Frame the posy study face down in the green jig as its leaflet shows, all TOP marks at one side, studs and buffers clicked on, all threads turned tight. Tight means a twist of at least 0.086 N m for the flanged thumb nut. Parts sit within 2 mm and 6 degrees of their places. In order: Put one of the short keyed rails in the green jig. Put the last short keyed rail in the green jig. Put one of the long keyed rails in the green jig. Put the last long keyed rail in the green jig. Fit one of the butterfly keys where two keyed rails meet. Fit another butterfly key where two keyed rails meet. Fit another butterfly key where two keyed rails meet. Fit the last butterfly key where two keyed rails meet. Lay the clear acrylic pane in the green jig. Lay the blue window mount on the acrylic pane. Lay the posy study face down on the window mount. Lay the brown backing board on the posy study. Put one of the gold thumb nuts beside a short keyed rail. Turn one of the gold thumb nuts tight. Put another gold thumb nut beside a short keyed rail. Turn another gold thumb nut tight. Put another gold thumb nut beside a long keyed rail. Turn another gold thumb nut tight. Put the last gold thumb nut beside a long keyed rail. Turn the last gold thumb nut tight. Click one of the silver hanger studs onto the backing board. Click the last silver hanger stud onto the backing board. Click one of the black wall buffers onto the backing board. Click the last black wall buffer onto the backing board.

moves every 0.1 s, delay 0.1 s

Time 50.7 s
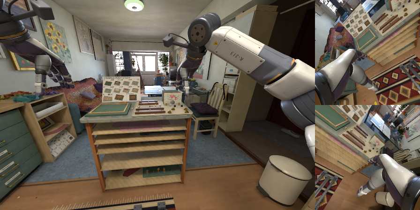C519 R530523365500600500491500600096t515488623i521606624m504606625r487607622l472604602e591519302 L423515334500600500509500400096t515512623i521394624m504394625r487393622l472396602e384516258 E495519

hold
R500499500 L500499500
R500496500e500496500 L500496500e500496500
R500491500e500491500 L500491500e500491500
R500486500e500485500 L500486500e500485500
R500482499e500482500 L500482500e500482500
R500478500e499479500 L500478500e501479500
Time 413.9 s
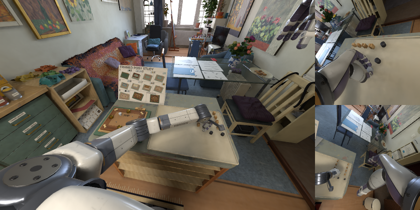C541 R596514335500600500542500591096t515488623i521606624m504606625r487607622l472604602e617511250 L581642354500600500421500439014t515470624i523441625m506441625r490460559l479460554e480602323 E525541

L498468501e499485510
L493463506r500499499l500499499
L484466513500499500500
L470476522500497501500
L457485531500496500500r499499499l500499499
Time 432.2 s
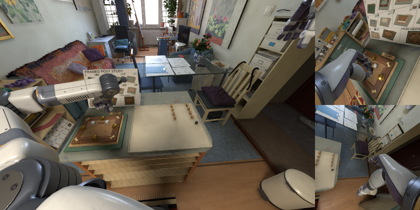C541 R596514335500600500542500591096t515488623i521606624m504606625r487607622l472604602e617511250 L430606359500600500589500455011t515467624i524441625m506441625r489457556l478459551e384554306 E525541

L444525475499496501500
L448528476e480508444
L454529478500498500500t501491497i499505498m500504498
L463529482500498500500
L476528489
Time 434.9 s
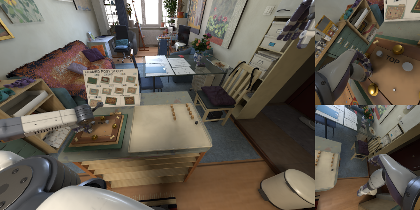C541 R596514335500600500542500591096t515488623i521606624m504606625r487607622l472604602e617511250 L398635345500600499592500461010t516467624i524441625m506441625r489457556l478459551e371557275 E525541

L500505500t502478492m499510496
L500507500t502475490i498513495m499511495
L500509500t503472488i497515494m499512494
L500510500t503471487
L500510500
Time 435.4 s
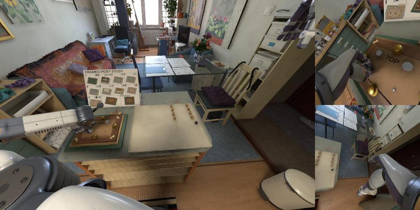C541 R596514335500600500542500591096t515488623i521606624m504606625r487607622l472604602e617511250 L398636345499600500592501461009t515466624i524442625m506442625r489457556l478459551e371557277 E525541

L499510500
Li498514494m499513493
hold
hold
L499504500499500499500
L499499500
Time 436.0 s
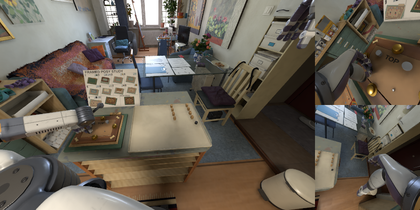C541 R596514335500600500542500591096t515488623i521606624m504606625r487607622l472604602e616511250 L398636345499600500592501461008t514466623i524443624m505441624r489457556l478459551e371557277 E525541

L498497500499499499500
L499496500
hold
hold
L499497500
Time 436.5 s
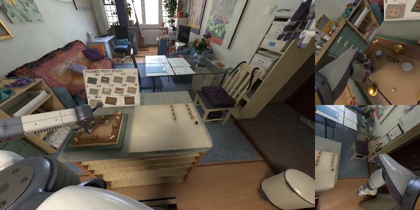C541 R596514335500600500542500591096t515488623i521606624m504606625r487607622l472604602e617511250 L398635344501600499592499461009t514466623i525443625m505441624r489457556l478459551e371557275 E525541

hold
hold
L500500499
hold
hold
L500499500
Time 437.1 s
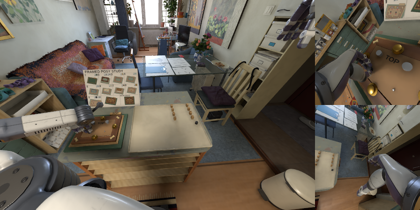C541 R596514335500600500542500591096t515488623i521606624m504606625r487607622l472604602e617511250 L398635344501600500592499461009t514466623i525443625m505441624r489457556l478459551e371557276 E525541

L500500500
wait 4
L500499500t502485495i498507498m501507497
L499497500t500501500i500501500m500501500
L499496500t500502500i500498500m500498500
Lt500503500i500496500m499496500
Lt500507500i500490500m500490500r500501502l500501502
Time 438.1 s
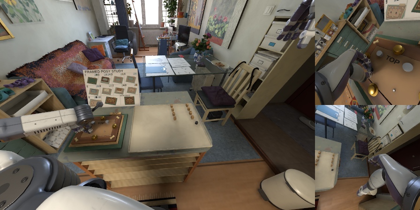C541 R596514335500600500542500591096t515488623i521606624m504606625r487607622l472604602e617511250 L398635345501600499592499461013t514469624i525441625m505440624r489457556l478459551e371557275 E525541

Lt500508500i500491500m501492500r501503503l501503503
Lt500505500i499494500m501495500r500501505l501502505
Lt501502500r500501503
Lm501499501r500500502
Lr500500502l500500502
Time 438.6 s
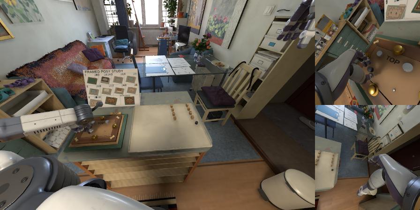C541 R596514335500600500542500591096t515488623i521606624m504606625r487607622l472604602e617511250 L398634345501600499592499461030t515476624i524431625m506431625r490459561l479461556e371557275 E525541

Lr500500502
Lr500500502l500500502
L500497500r500500502
L501491500500501500500r500500502l501500502
L507485503500503500500r500500502
L518481507500507500500
L534483514500514500500i500499501r500501501
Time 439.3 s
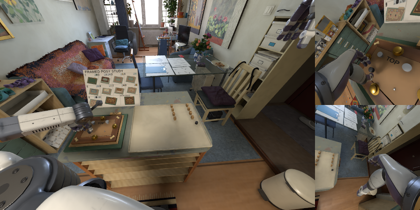C541 R596514335500600500542500591096t515488623i521606624m504606625r487607622l472604602e617511250 L399631345501600499592499460030t515476624i524431625m506431625r490459565l479461559e371557274 E525541

L549490521500520500500
L560496526500525500500i500499500
L564500527500527500500
L567501525500528500500
L567501523500528500500
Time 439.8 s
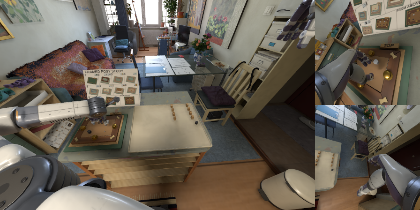C541 R596514335500600500542500591096t515488623i521606624m504606625r487607622l472604602e617511250 L424626355500600499572499430031t515476624i524430625m506431625r490460566l479461560e376557291 E525541

L568500522500529500500
L568500521500529500500e529499542
L568500519500529499500e531498539
L569500518501530499500e533498536
L569501516501531499500e535498534
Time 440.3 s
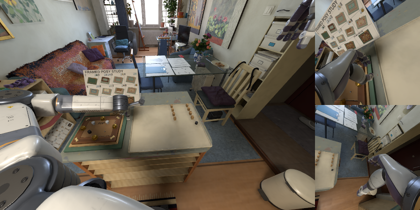C541 R596514335500600500542500591096t515488623i521606624m504606625r487607622l472604602e617511250 L459627367499600499528499404031t515476624i524430625m506431625r490460566l479461560e391557314 E525541

L568500514500530499500
L568500512500530499500
L568500510500531499500
L569501507500532499500e542498525
L569501506500532499500e544497523
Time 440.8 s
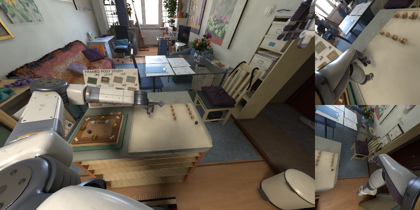C541 R596514335500600500542500591096t515488623i521606624m504606625r487607622l472604602e617511250 L494627373499600499474499403031t515476624i524430625m506431625r490460566l479461560e410556330 E525541

L568500504501532499500e545497520
L569500501501533499500e547499518
L569500499500533499500e551499515
L569501497500533499500e555501513
L568501495500533499500
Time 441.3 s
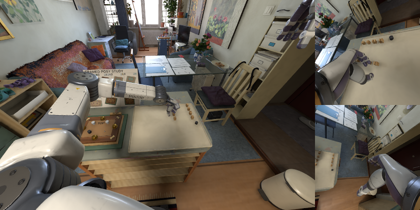C541 R596514335500600500542500591096t515488623i521606624m504606625r487607622l472604602e617511250 L530628374499600500425499434031t515476624i524430625m506431625r490460566l479461560e435555340 E525541

L569501492500534499500
L565501490500533499500
L558505489500530499500
L544510491500523499500
L528516494501515499500
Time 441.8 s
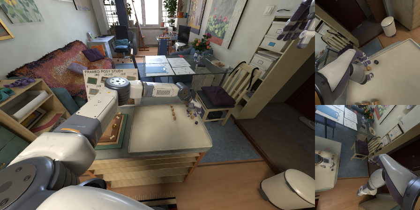C541 R596514335500600500542500591096t515488623i521606624m504606625r487607622l472604602e617511250 L564628370499600499401499485031t515476624i524430625m506431625r490460566l479461560e465563341 E525541

L513517497501507499500
L504513499
L501508500
hold
hold
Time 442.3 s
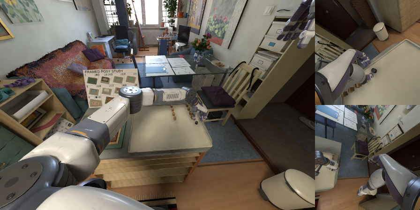C541 R596514335500600500542500591096t515488623i521606624m504606625r487607622l472604602e617511250 L572635368500600500400500499031t515476624i524430625m506431625r490460566l479461560e475571338 E525541

hold
hold
hold
L500504501
L500509501
L501515500
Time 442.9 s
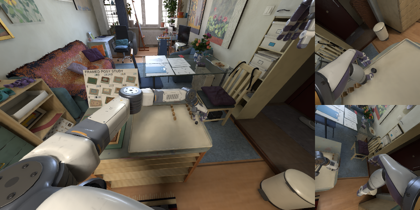C541 R596514335500600500542500591096t515488623i521606624m504606625r487607622l472604602e617511250 L572636369500600500400500499031t515476624i524430625m506431625r490460566l479461560e475571338 E525541

L501517500t500496500i500505500m500505500e506506498
L500515500
L500509500i500505500m500505500
L500504500t500497500i500505500m500505500
L500501500t500497500i500505500m500505500
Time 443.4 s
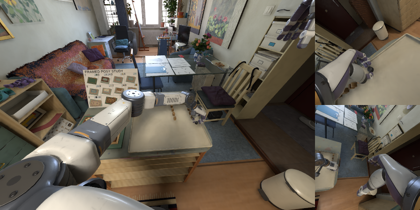C541 R596514335500600500542500591096t515488623i521606624m504606625r487607622l472604602e617511250 L572643369500600500400500499022t515473624i524435625m506435625r490460566l479461560e476574337 E525541

Li500505500m500506500
Lt500497501i500505500m500506500
Lt500496501i500505500m500506500
Lt500501500i500506500m500500499
Lt500496498i499502499m500503498
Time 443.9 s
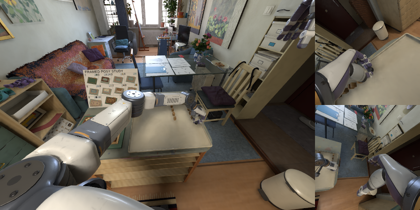C541 R596514335500600500542500591096t515488623i521606624m504606625r487607622l472604602e617511250 L572643369500600500400500499013t515470625i524442626m506442626r490460566l479461560e476574337 E525541

Lt500489497i499503498m500505497r500499499l500500499
L500501500t501486496i499503498m500506498r500500497l500500497
Ll501500497
Lt501489497i499505498m499506498r500500497
Lr500500497l501499497
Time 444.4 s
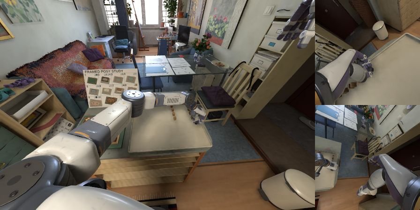C541 R596514335500600500542500591096t515488623i521606624m504606625r487607622l472604602e617511250 L572643369500600500400500499011t516469624i524442625m507443626r490460563l479461557e476574337 E525541

hold
L500497500t500489497r500500497l500500498
L500490500r500499497l500500498
L500479500
L499467500
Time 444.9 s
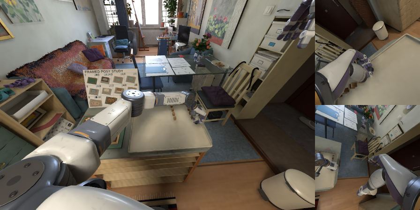C541 R596514335500600500542500591096t515488623i521606624m504606625r487607622l472604602e617511250 L572641369500600500400500499011t516469624i524442625m506443626r490460559l479460554e476573337 E525541

L491462499500498500500r499499498l500499498
L478465498500495500500
L462475495500491500500e453472510
L446486493500487500500t500488497i499506498m500507497r500499499l500499499e440471507
L435494491499484500500t500487496r500498499
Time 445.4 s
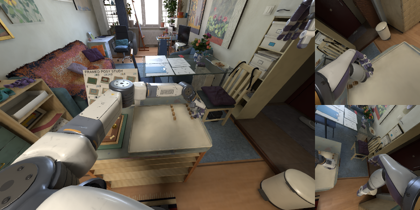C541 R596514335500600500542500591096t515488623i521606624m504606625r487607622l472604602e617511250 L564626368500600501400500492011t516469624i524442625m506443626r490459557l478459551e463562342 E525541

L430498489499483500500t500485496i498507498m500508497
L430499489499483500500
L429498489499482501500
L430499489499482501500m499508496
L429499490499482501500e437497472
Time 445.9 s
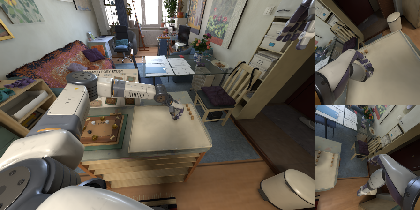C541 R596515335500600500542500591096t515488623i521606624m504606625r487607622l472604602e617511250 L529624363500600501407501463011t515469624i523442625m507443626r490457556l478458551e428555338 E525541

L429499490500482500500e439499466
L429498490500482501500e440501460
L429499490499482501500e442504454
L430499490499483501500e448505449
L429499490500483501500e451505443
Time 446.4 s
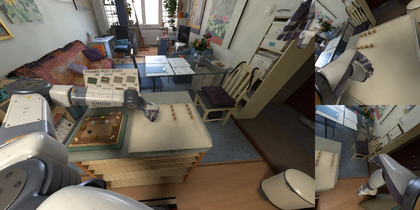C541 R596514335500600500542500591096t515488623i521606624m504606625r487607622l472604602e617511250 L493623357500600500424501435010t515468624i523442625m506443626r490457556l478458551e396554319 E525541

L430499490500482501500
L430499491499482500500
L429499491499482500500
L430498490500483501500e476507432
L429499489500483501500e482507431
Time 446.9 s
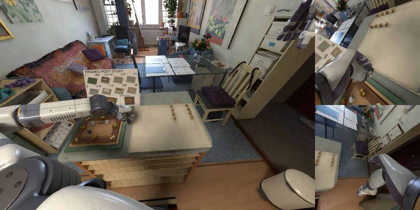C541 R596514335500600500542500591096t515488623i521606624m504606625r487607622l472604602e617511250 L456622352501600500448500415010t515468625i523442625m506443626r490457556l478458551e375557287 E525541

L432500490500483501500e489505438
L440503492500485500500e495502450
L454508494499488500500e498500466
L471514497499493501500e499502481
L485517498500496501500e500500493
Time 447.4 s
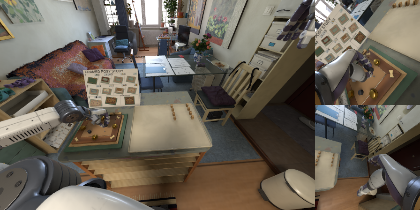C541 R596514335500600500542500591096t515488623i521606624m504606625r487607622l472604602e617511250 L424623348501600500473500404010t515468624i523442625m506443626r490457556l478458551e369559259 E525541

L495514500e500501499
L499509500
hold
L500501500
hold
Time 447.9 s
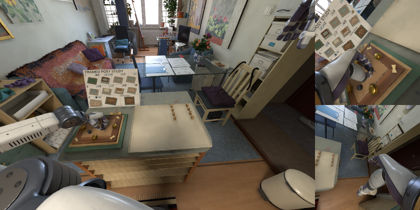C541 R596514335500600500542500591096t515488623i521606624m504606625r487607622l472604602e617511250 L420629347500600500476500403010t515468625i523442625m506443626r490457556l478458551e369560257 E525541

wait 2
L500504500
L500509499
L500512499
L500511499
L500508500
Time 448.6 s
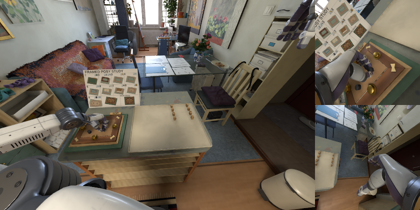C541 R596514335500600500542500591096t515488623i521606624m504606625r487607622l472604602e617511250 L420632347500600500476500403010t515468625i523442625m506443626r490457556l478458551e369560258 E525541

L500505500
hold
L500501500
hold
hold
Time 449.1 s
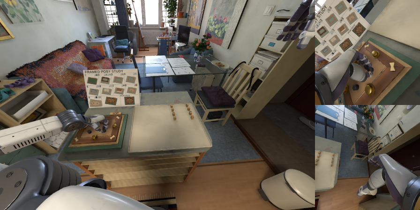C541 R596514335500600500542500591096t515488623i521606624m504606625r487607622l472604602e617511250 L420634347500600500476500403010t515468625i523442625m506443626r490457556l478458551e369560258 E525541

L500501500t500478492i498511496m500511495r500500501l500500501
Lt501470487i497515493m499514492
L500502500m499515492
L500503500t502469487i497516494m499516492r500500499l501500500
L500504500
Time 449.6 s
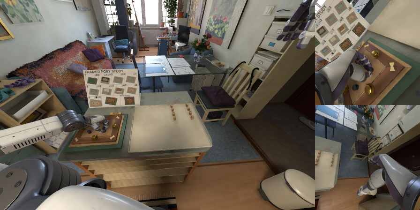C541 R596514335500600500542500591096t515488623i521606624m504606625r487607622l472604602e617511250 L420635347500600500476500403009t514467624i523443625m505444625r490457557l478458552e369560259 E525541

L500505500
L499507500
L499509500
L499511500
L499511500
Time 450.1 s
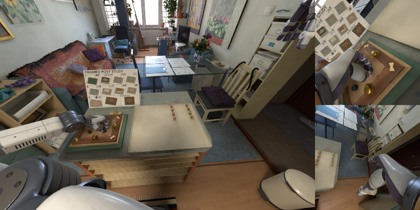C541 R596514335500600500542500591096t515488623i521606624m504606625r487607622l472604602e617511250 L421636347500600501476501403009t514468624i523443626m505444625r490457556l478458551e369560260 E525541

L498511500t505469487
hold
hold
L498505501498500500500
L499499501497500500500
L499497501e500501499
